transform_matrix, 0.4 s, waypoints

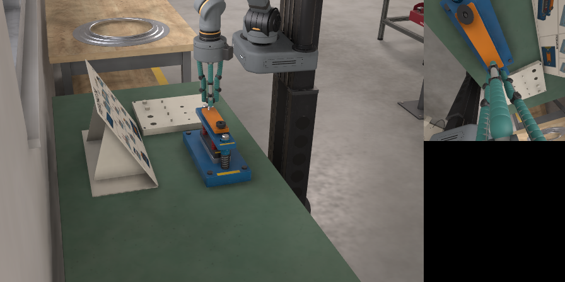R 341 427 185, -1 0 -100, 94 35 -1, 29. Base. Camera 643 1928 879, -18 -86 -48, -98 20 1
matrix: -0.346 0.938 -0.010 0.341 0.938 0.346 0.001 0.427 0.004 -0.009 -1.000 0.185; gripper: 0.029
base: 0.000 0.000 0.000

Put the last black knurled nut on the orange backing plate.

matrix: -0.346 0.938 -0.010 0.345 0.938 0.346 0.001 0.429 0.004 -0.009 -1.000 0.176; gripper: 0.024
